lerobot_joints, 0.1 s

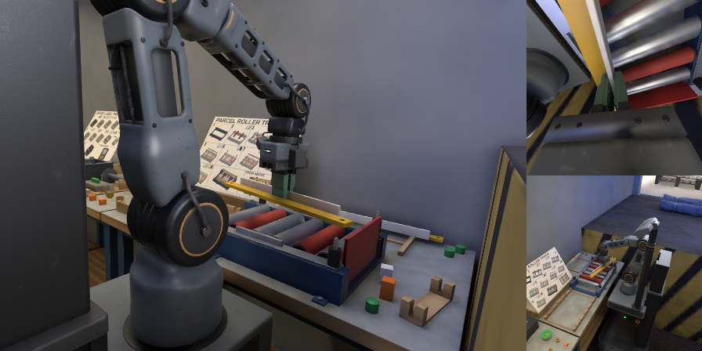R joints 3 -18 133 0 65 -80, 320 -13 159, 0 0 -100, 97 -23 0, 6. Torso joints 434. Base. Camera -223 -362 299, 79 59 -17, 60 -80 6
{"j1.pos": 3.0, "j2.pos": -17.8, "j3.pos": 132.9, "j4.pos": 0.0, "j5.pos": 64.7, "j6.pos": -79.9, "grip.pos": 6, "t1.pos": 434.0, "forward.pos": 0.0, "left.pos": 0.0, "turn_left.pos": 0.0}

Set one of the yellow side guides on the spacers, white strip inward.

{"j1.pos": 1.2, "j2.pos": -25.0, "j3.pos": 138.9, "j4.pos": 0.4, "j5.pos": 66.3, "j6.pos": -89.8, "grip.pos": 0, "t1.pos": 434.1, "forward.pos": 0.0, "left.pos": 0.0, "turn_left.pos": 0.0}
